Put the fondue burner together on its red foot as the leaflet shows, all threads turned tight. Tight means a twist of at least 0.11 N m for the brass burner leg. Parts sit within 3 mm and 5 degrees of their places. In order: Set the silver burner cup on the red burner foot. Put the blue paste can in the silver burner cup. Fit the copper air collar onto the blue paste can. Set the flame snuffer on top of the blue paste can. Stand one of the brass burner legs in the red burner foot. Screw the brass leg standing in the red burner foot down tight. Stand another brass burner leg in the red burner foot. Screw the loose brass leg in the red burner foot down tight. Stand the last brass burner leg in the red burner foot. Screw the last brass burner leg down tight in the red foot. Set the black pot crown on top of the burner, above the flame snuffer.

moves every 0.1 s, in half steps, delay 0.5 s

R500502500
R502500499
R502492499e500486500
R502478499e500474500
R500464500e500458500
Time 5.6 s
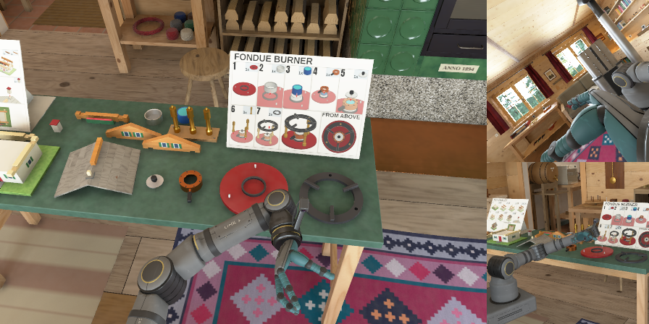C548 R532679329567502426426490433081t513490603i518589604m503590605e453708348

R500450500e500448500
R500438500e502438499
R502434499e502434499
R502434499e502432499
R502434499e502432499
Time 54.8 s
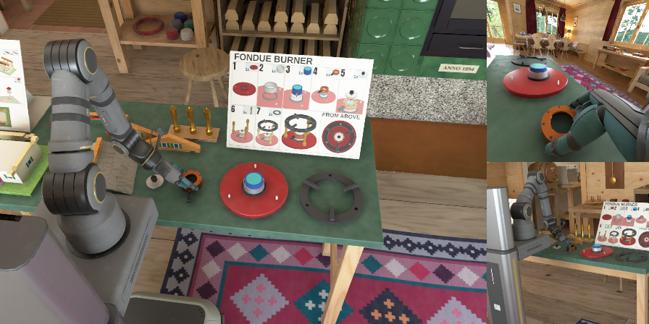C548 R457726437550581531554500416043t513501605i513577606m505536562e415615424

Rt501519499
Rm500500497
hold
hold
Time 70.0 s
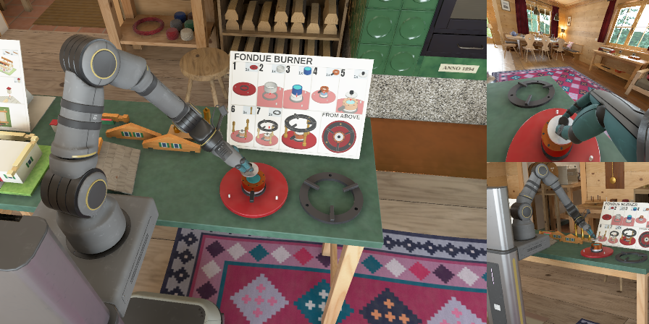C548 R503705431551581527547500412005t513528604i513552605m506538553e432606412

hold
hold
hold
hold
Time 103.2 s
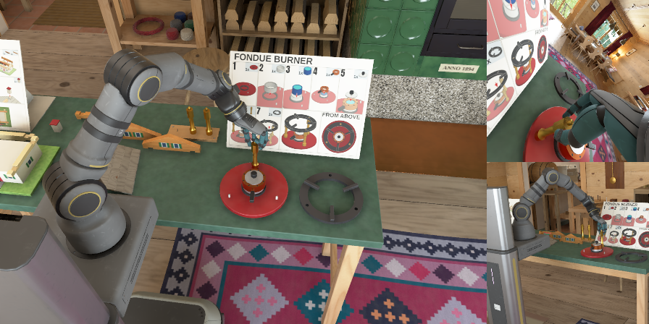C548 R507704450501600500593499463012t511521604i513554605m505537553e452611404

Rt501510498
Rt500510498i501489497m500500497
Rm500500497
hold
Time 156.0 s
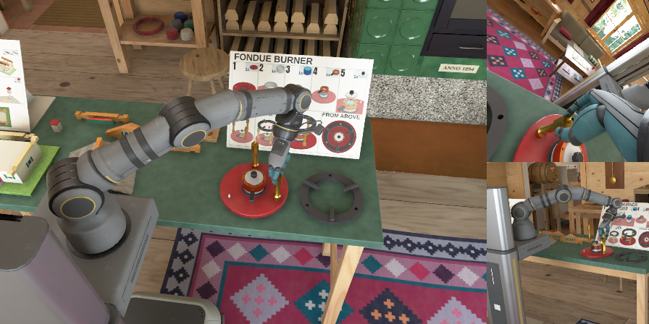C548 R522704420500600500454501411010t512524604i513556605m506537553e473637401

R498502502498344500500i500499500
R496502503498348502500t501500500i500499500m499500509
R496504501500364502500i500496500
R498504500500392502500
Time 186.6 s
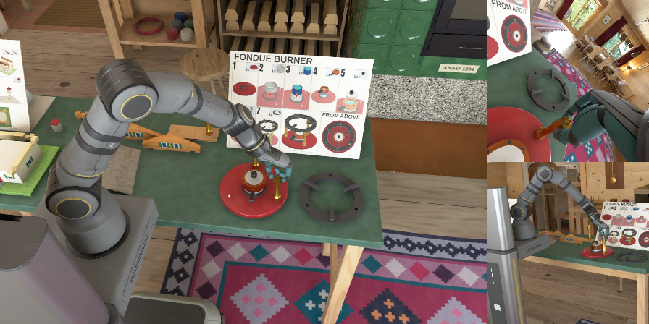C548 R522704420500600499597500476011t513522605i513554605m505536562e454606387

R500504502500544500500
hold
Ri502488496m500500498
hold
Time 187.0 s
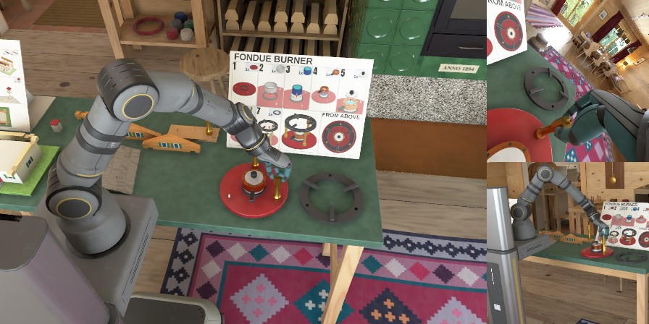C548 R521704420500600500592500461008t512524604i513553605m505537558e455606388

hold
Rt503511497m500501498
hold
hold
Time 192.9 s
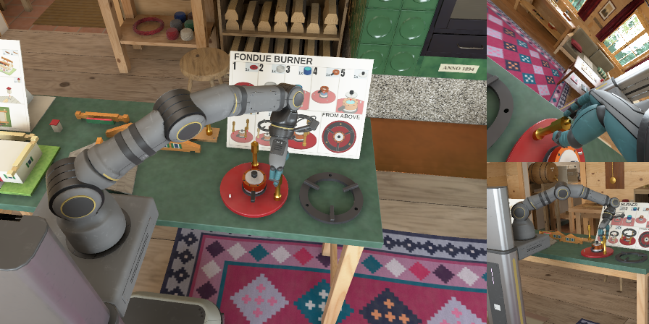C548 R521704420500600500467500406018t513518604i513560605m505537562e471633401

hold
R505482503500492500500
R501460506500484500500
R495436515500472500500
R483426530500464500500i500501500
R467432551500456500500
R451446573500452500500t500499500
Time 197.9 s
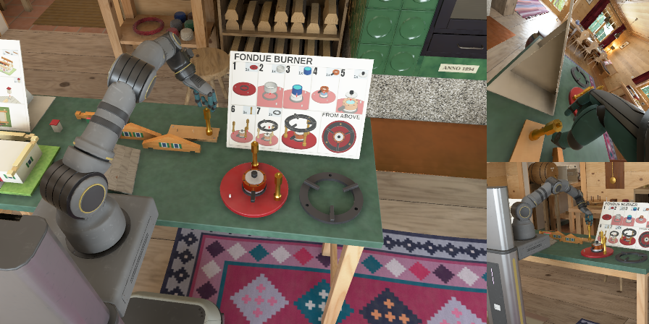C548 R469700489500600500584500446022t512515604i513563605m505537562e444628427

R502504500500500500500
hold
Rt500503500i500497500
Rt500508500i500491500
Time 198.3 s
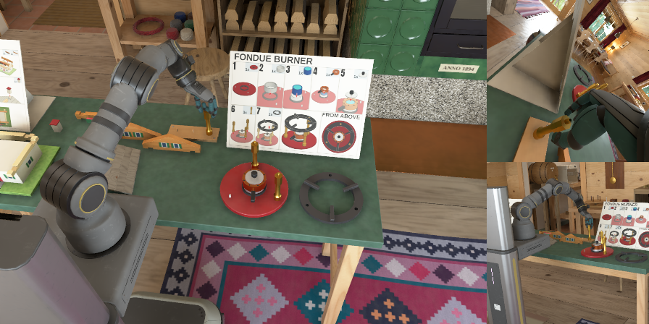C548 R469705489500600500584500446022t512515604i513563605m505537562e444630428

Rt500512500i500487500
Rt500502500i500497500
Rt501506499i501494498m500500499
Rt501510497i502490496m500500497
Rt501513496i502488496
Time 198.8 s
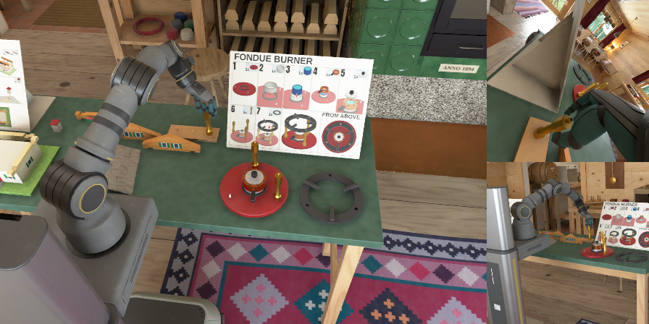C548 R469706489500600500584500446020t512517604i513562606m505537562e444630428

Rt501512497m500500497
Rm500500497
hold
Ri501490497m500500497
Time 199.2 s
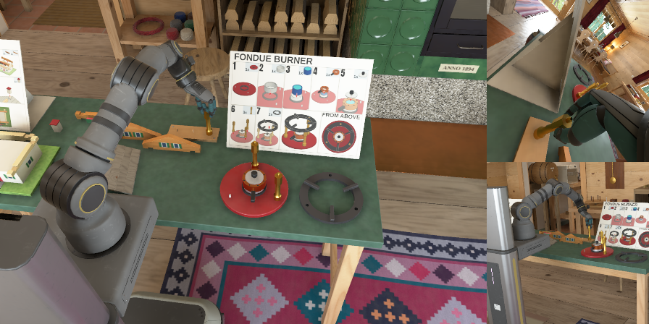C548 R469706489500600500584500446010t513523604i513554605m505537562e444630428

hold
hold
R502480500500498500500m500500498
R503456493500496500500
R511432471500492500500
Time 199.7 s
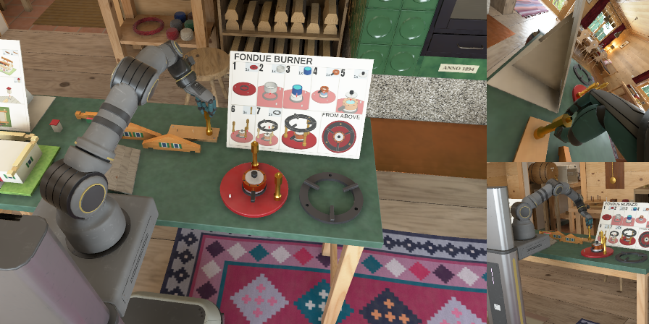C548 R469706489500600500584500446009t513524604i513553605m505537556e444630428

R518420444500488500500
R529430409500486500500
R537446383500486500500
R539466364498486500500
R542478356498486500500
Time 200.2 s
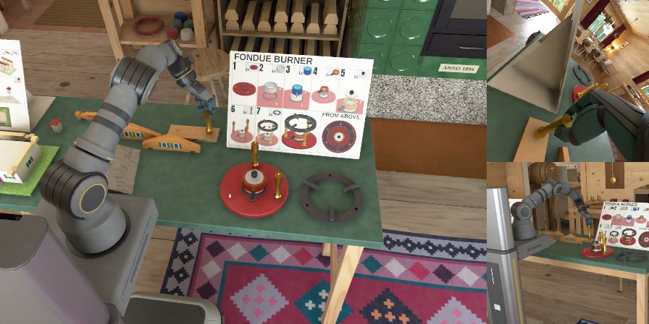C548 R469704489500600500584500446009t513524604i513553605m506537554e444629427

R541488354498488500500
R543494353498488500500
R543502353498488500500
R543510353498488500500
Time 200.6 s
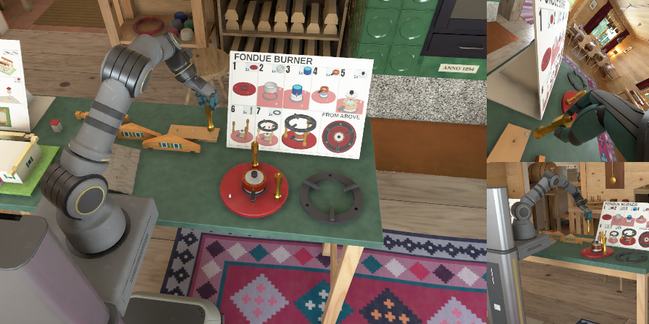C548 R472693478500600501588500452009t513524604i513553605m506537554e445615416

R542518358498488502500
R540524366498488502500
R533532384498490502500
R527536405498490500500
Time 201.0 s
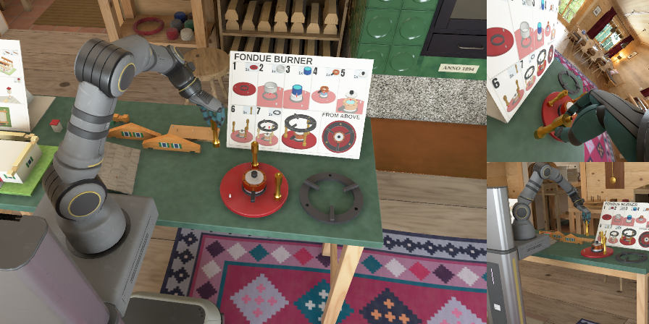C548 R478690456501600501591500459009t513524604i513553605m506537554e441602399

R520538435500492500500
R513536463500492500500
R507526482
R505516493
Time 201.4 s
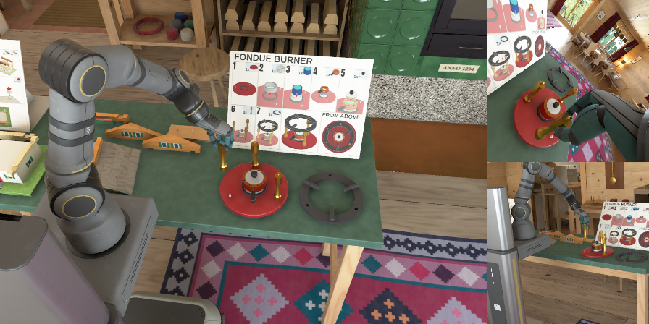C548 R485692435500600500594500465009t513524604i513553605m506537554e433596388

hold
hold
hold
hold
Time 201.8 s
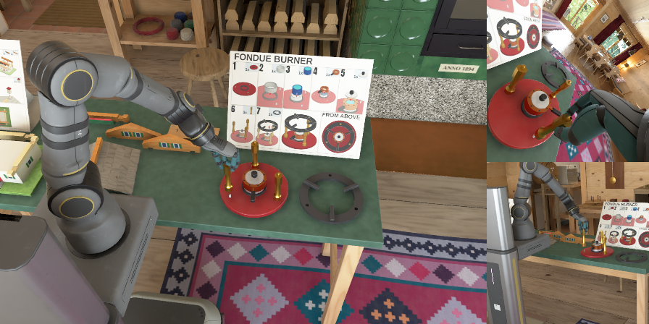C548 R488697422500600500595500470009t513524604i513553605m506537554e431595384

hold
hold
hold
hold
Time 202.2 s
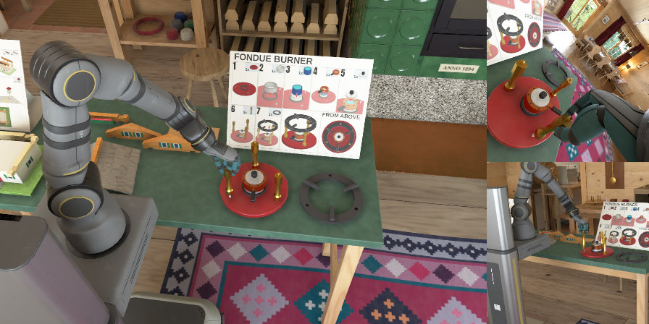C548 R488699421500600500596500471009t513524604i513553605m506537554e432595385

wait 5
R503502504
hold
hold
hold
hold
R502504502
R503508504
R503512504
R503516506
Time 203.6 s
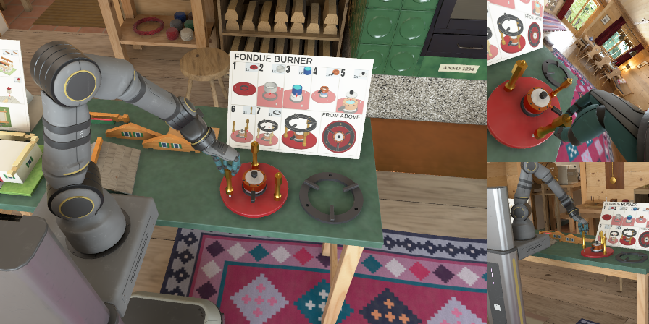C548 R488699421500600500596500471009t513524604i513553605m506537554e432595385

R503516504
R503516504
R503516504
R502516502
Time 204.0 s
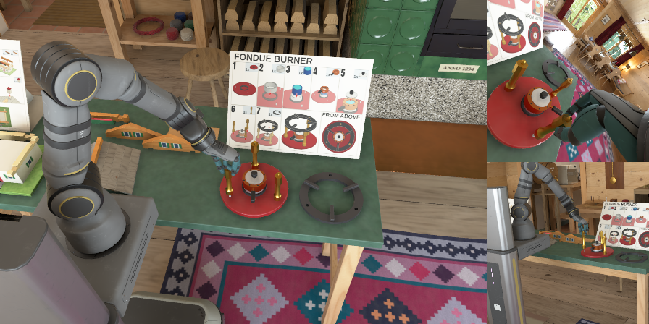C548 R488699421500600500596500471009t513524604i513553605m506537554e432595385

R502516502
R502516502
R502514502
hold
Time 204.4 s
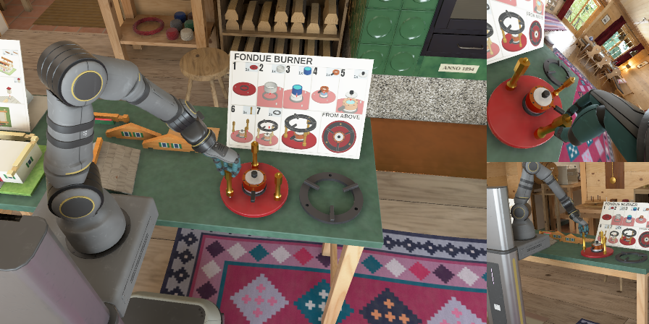C548 R488701422500600500596500471009t513524604i513553605m506537554e434596386

hold
hold
hold
R504502501
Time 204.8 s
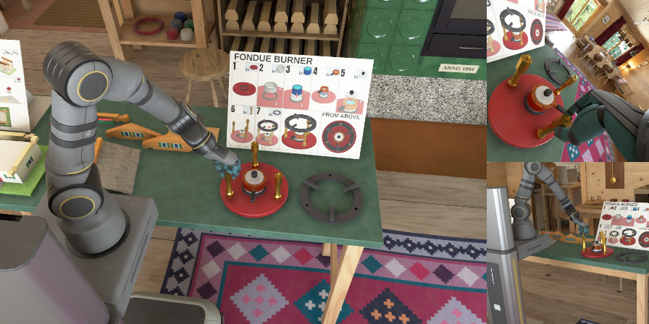C548 R488703422500600500596500471009t513524604i513553605m506537554e436596387

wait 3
R503504504500524500500
R503504504500552500500
R503504506500592500500
R503504504500620500500
R503504504500640500500
R503504504498650502500
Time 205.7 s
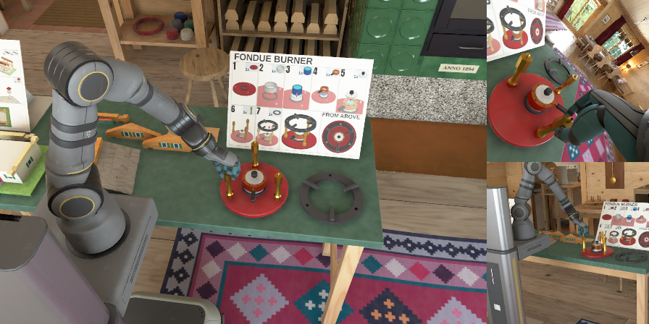C548 R488704422500600500596500471009t512524604i513553605m506537554e437597387

R503504504498654502500t505512497m500501499
R501504504498656502500
R501504504498656502500
R503504506500652502500e558544493
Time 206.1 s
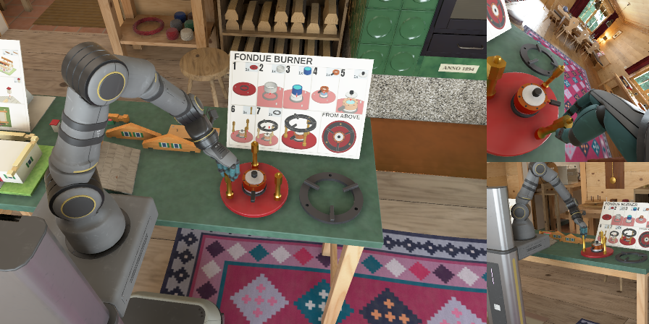C548 R488704422500600501573500432009t510524604i513553605m506537554e442599391

R503504506500636502500e559538468
R505504505500608502500t504509498i501493498e554532451
R505504503498550502500t501502499i501497499e538520454
R505504503498490502500t499499500i500499500
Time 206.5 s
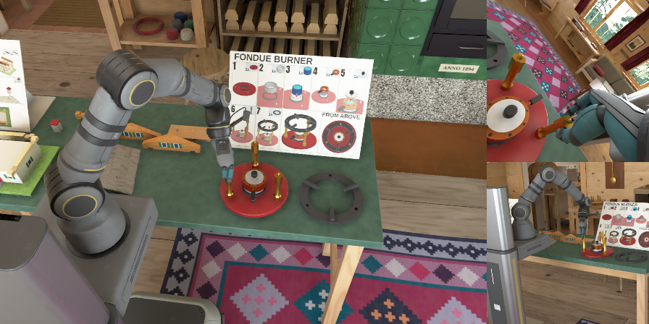C548 R488704422500600501501501400009t510524604i513553605m506538553e452608397

R505504503500428500500t499498500i500501500
R505504503500388500500t500497500
R503504504500362500500t500498500
R502502502500352500500e445444488
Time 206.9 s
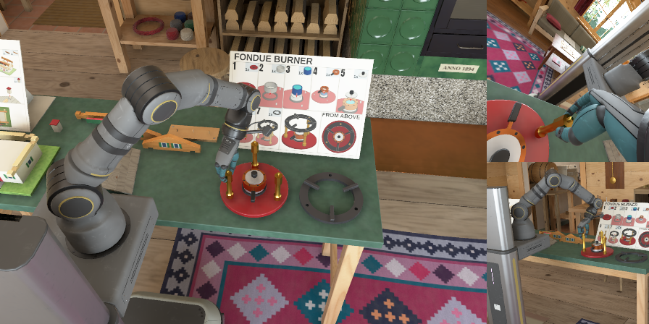C548 R488704422500600500438500421009t511525604i513555605m506538553e462615395

R503502504500346500500
R502502502500346500500
R502502502500346500500
R500502502498350500500t502503500i500498500m500499510
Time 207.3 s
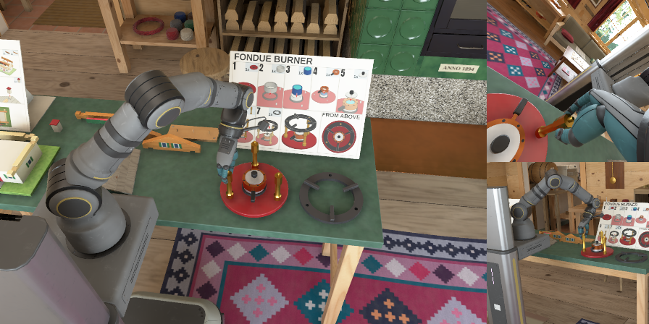C548 R488704422500600500467500406013t511522604i513557605m506538553e464616392

R500502500498366500500t502505500i500496500
R498502500498394500500t502502500
R500504500500452500500t500502499i500498499
R502504502500512500500t500507498i501494498m500500499
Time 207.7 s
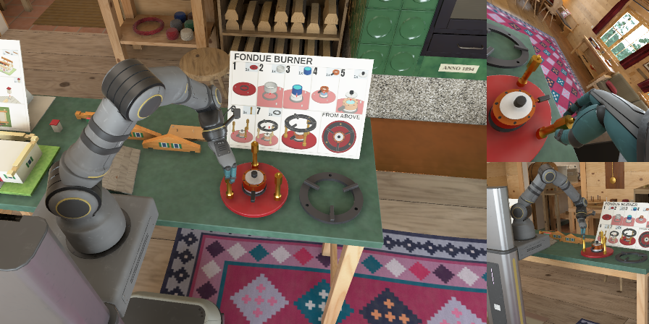C548 R489704422500600501545501411013t511522604i513556605m506538553e456608390

R502504502500574500500t500510497i502491497m500500497
R502502502500614500500t499507498i501493498
R502502502500640500500t500508498m500500497
R500502502500650500500t502510498i501492498m500500497
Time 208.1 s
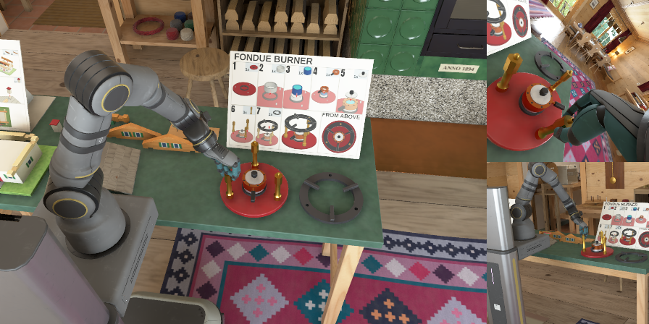C548 R488704422500600500591500459010t513523604i513555605m506537562e445599384

R500504502498654502500t502511498i501491498
R500504502498656502500t503511497i501490497m500500497
R500504502498656502500t503511497i502489497
R501502504498652502500m500500498
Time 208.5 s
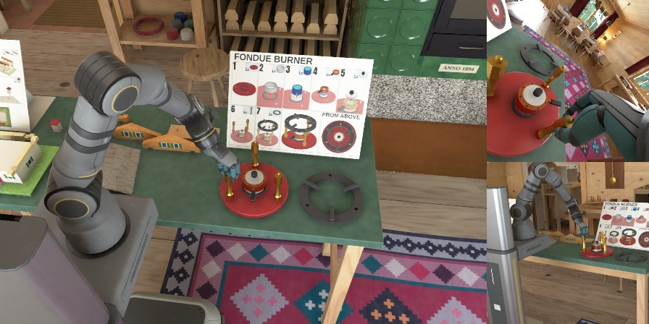C548 R488704422500600501573500432009t511524604i513553605m506537559e448601386

R501502504498634502500m500500498e537532483
R503502504498606502500t501508498i500491497e534526467
R503502504500548502500t500503499i500497499m500500501
R503502504500488500500t500499500i500501500
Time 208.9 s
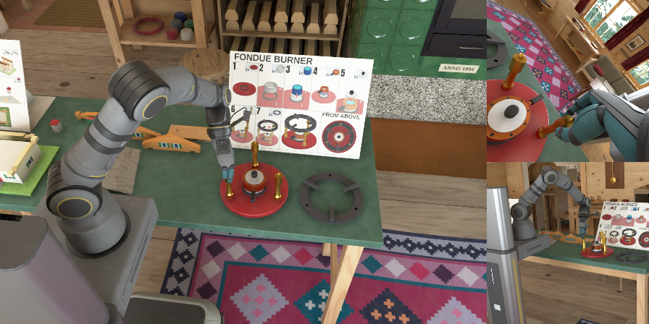C548 R488704422501600501501501400008t512525604i513554605m506537556e458610392

R503504504500428500500t499498500
R503504504500388500500i500501500
R504504501500362500500e457454500
R504502501500352500500
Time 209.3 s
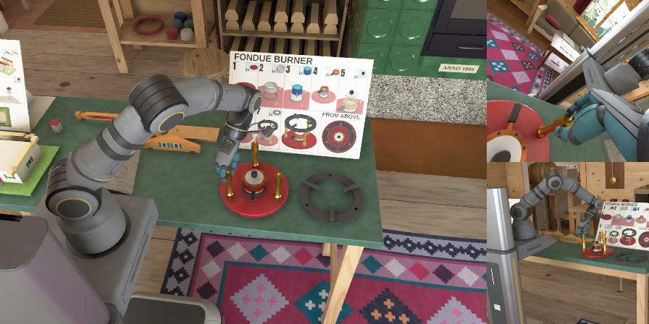C548 R488704422500600500437500422008t513525604i513554605m506537554e465617391

R504502501500348500500
R502500502500348500500
R502502502498348500500
R500502502498352500500e415432459
